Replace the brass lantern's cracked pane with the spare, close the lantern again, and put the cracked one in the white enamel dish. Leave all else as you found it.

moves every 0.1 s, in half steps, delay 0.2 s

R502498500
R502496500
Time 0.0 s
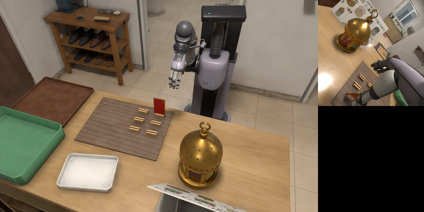C545 R518662450500600500466500406081t513490603i518589604m503590605r489590602e536663531

R502490500e500490500
R502478502e500476502
R502466502e502462504
R502454502e500456500
R500444500e497456490
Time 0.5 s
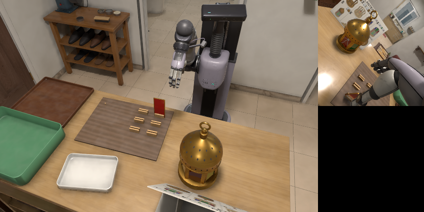C545 R519659450500600500466500406081t513490603i518589604m503590605r489590602e536660531

R502434500e491462477
R502436500e493458482
R502442500e496452492
R500446500e500446502
R502446502e500444502
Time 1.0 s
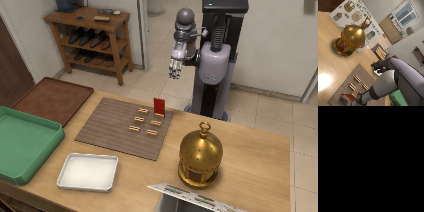C545 R519647450500600500466500406081t513490603i518589604m503590605r489590602e535651528

R502444500e500448498
R502442500e500448496
R502442500e500448496
R502444500e500444502
R502444502e500444504
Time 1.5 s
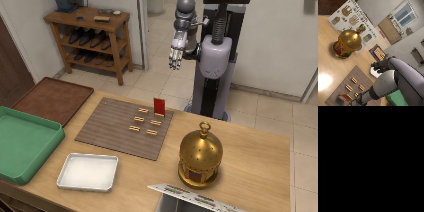C545 R518635450500600500466500406081t513490603i518589604m503590605r489590602e535640528

R502444502e500446500
R502446502e500446502
R502446500e500448498
R502446500e500446500
R500446500e500446502
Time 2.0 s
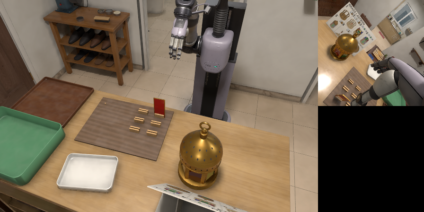C545 R519624450500600500466500406081t513490603i518589604m503590605r489590602e535628528

R502444500e500446500
R502444500e500444502
R502444502e500444502
R502446502e502444504
R502446502e502446502
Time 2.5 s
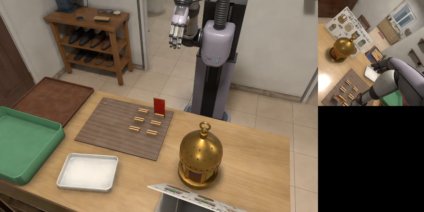C545 R518612450500600500466500406081t513490603i518589604m503590605r489590602e535617528

R502450500e504440508
R502458500e507432522
R502470500e507446520
R502482502
hold
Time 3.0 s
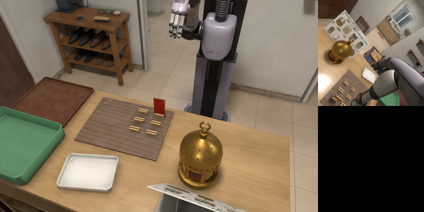C545 R518603450500600500466500406081t513490603i518589604m503590605r489590602e536604530

hold
hold
hold
hold
B504504503
B512512510
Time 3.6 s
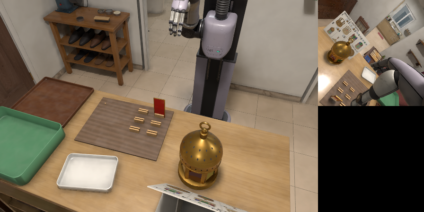C545 R518602450500600500466500406081t513490603i518589604m503590605r489590602e536603531

B523523518
B532533525
B539541530
B543546534
B544547535
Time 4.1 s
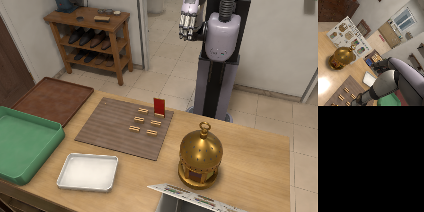C545 R532602434500600500472500404081t513490603i518589604m503590605r489590602e547603512

B542545534
B537540530
B531532525
B522523518
B512512510
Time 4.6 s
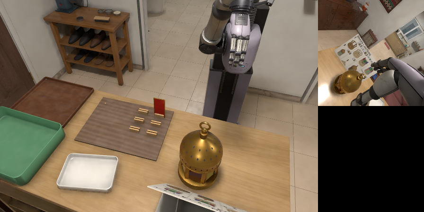C545 R563602401500600500483500401081t513490603i518589604m503590605r489590602e568603482

hold
hold
hold
hold
hold
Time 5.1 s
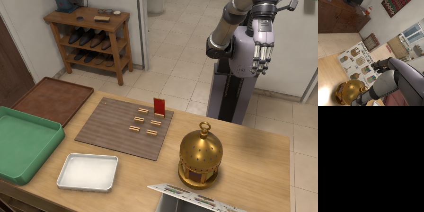C545 R569602396500600500486500401081t513490603i518589604m503590605r489590602e571603478

hold
hold
hold
E491504
E467513
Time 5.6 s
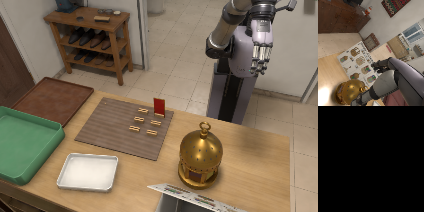C545 R570602395500600500486500401081t513490603i518589604m503590605r489590602e571603478

E433527
E399541
E374551
E364554
E371552
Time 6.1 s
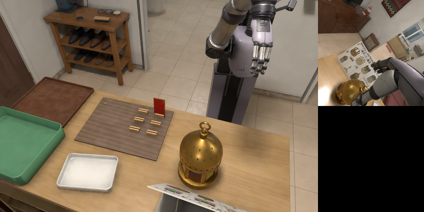C545 R570602395500600500486500401081t513490603i518589604m503590605r489590602e571603478

E393543
E428529
hold
hold
hold
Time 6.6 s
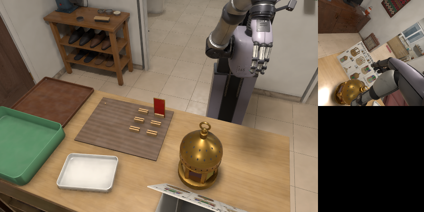C545 R570602395500600500486500401081t513490603i518589604m503590605r489590602e571603478

hold
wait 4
Ri501500500r500489501
Rm501500500r500467495
Ri502500500m502500500r501448473
Rr502456458
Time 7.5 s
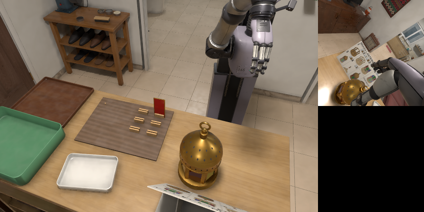C545 R570602395500600500486500401081t513490603i518589604m503590605r489584603e571603478

Rr502478459
Rr501495477
Rr500500492
Rt500501501i500497501m500498500r500500498
R493510495500502500500t500510501i500487501m500490500r500500499
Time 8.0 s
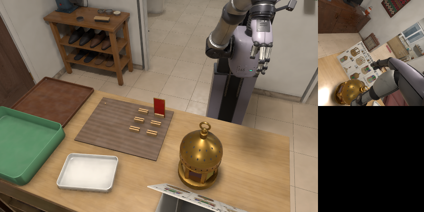C545 R570602395500600500486500401081t513489603i520589604m505590605r492534557e571603478

R478524488499504501500t500513501i500486501m500488500
R456544476496508501500t500512501i500489500m500488500
R438562465493512501500i500490500m500488500
R425576457493514501500i500489500m500488500
R420584454493514501500t500503498i500489500m500488500
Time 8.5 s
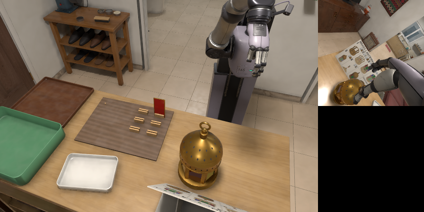C545 R565607393500600499483499401060t513502606i520574606m505577605r491534556e569602480

R416588453493514504500t500508499i500488500m500488500
R416588453493516504500t500511500i500494500m500490500
R417586454491516502500t500512500i500494500m500495500
R421584456491516502500t500511500m500497500
R432572462493512501500t500505499i500495499m500496499
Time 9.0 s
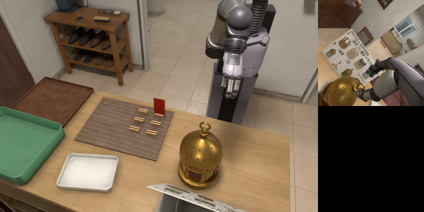C545 R548625383498600494472494404034t513512605i520559606m505559605r491534556e564603478

R445558470494510503500t499500500i500499500m500499500
R465534480t500503499i500498499m500498499
R485516492499504501500t501518496i499493498m500493497r500500498
Rt500504500i500501500m500501500r501500500
Rt501507499i500498500m500497500r500500499
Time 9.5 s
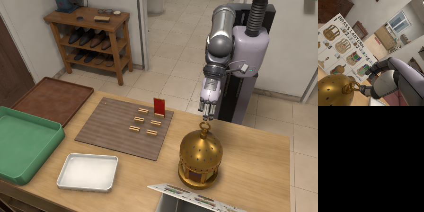C545 R535638375496599490465490407023t513520604i520555605m505556605r491534556e560606474

R504498502t499493502i501505501m500504502r500500501
Rt500495501
hold
hold
R504496502
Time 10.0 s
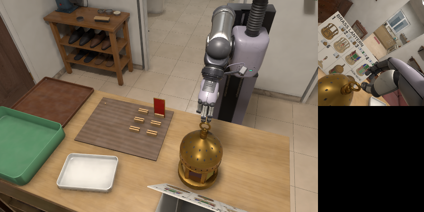C545 R535638375496599490465490407020t513523604i520556605m505556605r492534555e561606474

hold
hold
hold
R504514504500498500500
R503530506
R501546507500496500500
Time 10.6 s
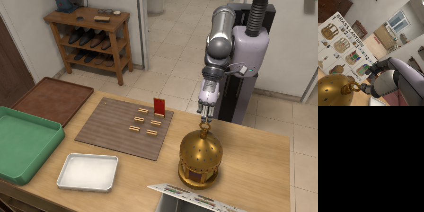C545 R535638375496599490465490407021t513522604i520556605m505556605r492534556e561606474

R500554506
R501550504
R503540503
R504522502
R504510502
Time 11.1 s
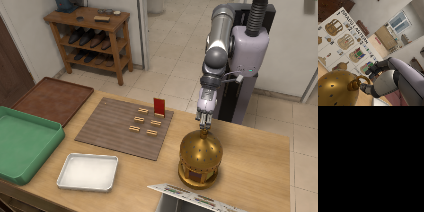C545 R535648376497599490467490406021t513522604i520556605m505556605r492534556e561605475

hold
Rt500504500i500496500m500496500
Rm500495500
Rt500504500i500495500m500495500
R501498501t500504500i500495500m500495500
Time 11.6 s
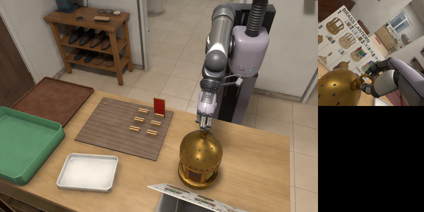C545 R535650376497599490466490406016t513525604i520554605m505553605r492534556e561605475

Ri500495500m500495500
Rt500503500i500495500m500495500
Rt500503500i500495500m500495500
Rt500504500i500495500m500495500
Ri499495500m500496500
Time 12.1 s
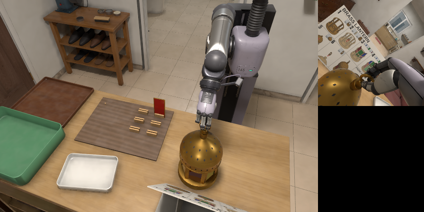C545 R535650376497599490466490406005t513529604i520547606m505546606r492534556e561605475

Rt500504500i499500499
Rt500504500i499500499
Rt499504500
Rt500501500i500498500m500499500
Rt500503498i500496499m500497498r500500499
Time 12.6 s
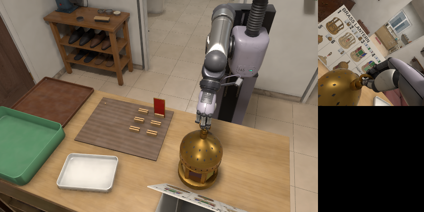C545 R535650376497599490466490406000t513534604i520546605m505543606r492534556e561605475

Rt501507497i499494498m500495497r500500497
Rt501509496i498494497m499494496
Rt500505498i499496498m499497498
R504492502t500502499i500497499m500498499r500500498
R503482503t500504499i500496499m500497499r500500498
R503468503t500501500i499498500m500498500r500500498
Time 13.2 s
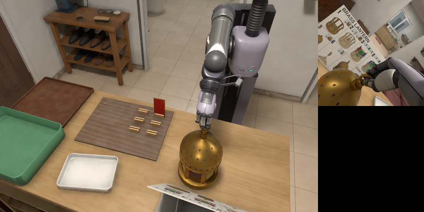C545 R535650376497599490466490406000t513536603i520544605m505541604r492534553e561605475

R504450504t500503499i499497499m500497499r500501498
R504436504t500505498
R505432506t501508497i499496498m500496497r500501498
R503450503t501509496m499496497
Rt501510496i499496498m499495497r500501498
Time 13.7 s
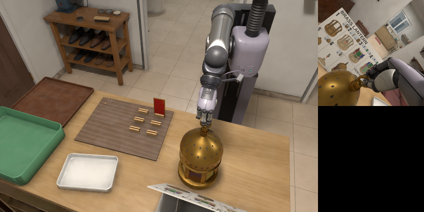C545 R535642376497599490466490406000t513534604i520544605m506542606r492535550e560605475

R503486500i499495498
hold
Rr500501499
hold
hold
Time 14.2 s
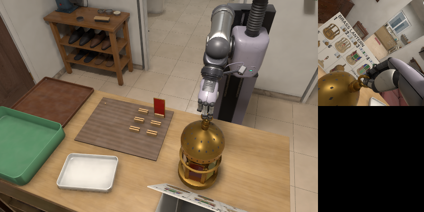C545 R535638376497599490466490406000t513535603i520544605m506542605r492536548e560606475

R519496509
R543496517
R575494528
R598494538
R614494544
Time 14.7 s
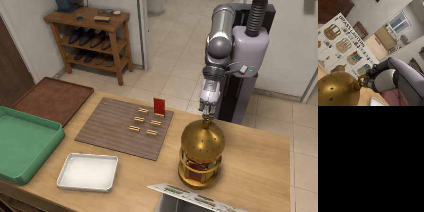C545 R538638377497599490466490406000t513535603i520544605m506542605r492537547e564603478

R619498546
R620506547
R617516544e570488549
R603538541e548490543
R585562533e524492532
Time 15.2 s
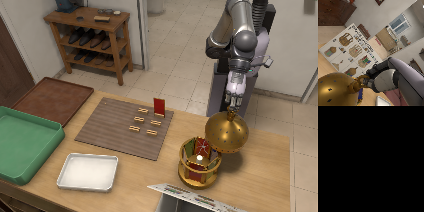C545 R562639386496599490466489406000t513535603i520544605m506541605r492537547e580599488

R557590523e505496514
R535608514e494500497
R517620506i499496499e496508481
R508622503e503512470
R504618502e511518465
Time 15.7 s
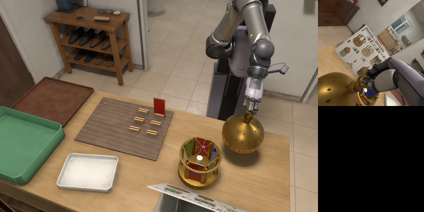C545 R576655391496599490466489406000t513535603i520544605m506541605r492537547e583598491

R504604502e518520464
R501582501e521520470
R501558501e519516477
R500540503e515512484
R501528501t501507498i499496499m499496498e508508488
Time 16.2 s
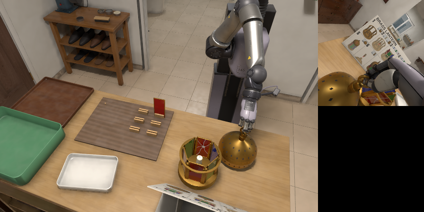C545 R576678391497599490466490406000t513535603i520544605m506541605r492537547e586602484

R501518501t500502500i500499500m500499500e503506492
Rt500499500i500501500m500501500e502504496
Rt500498500i500503500m500503500
R501500501t500489500i500511500m500513500r500498503
Rt500488501i500512500m500514500r500499504
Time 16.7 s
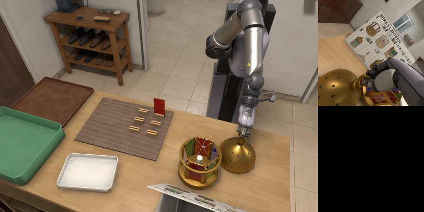C545 R576683391497599490466490406000t513534604i520544605m505542605r492537547e587603482

Ri500510500r500499505
Rr500499505
Rr500499504
Rr500499503
hold
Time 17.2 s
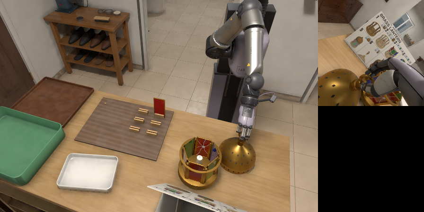C545 R576683391497599490466490406021t513523605i520556605m505556605r492534553e587604482

Rt499500500
hold
hold
hold
hold
R499500501
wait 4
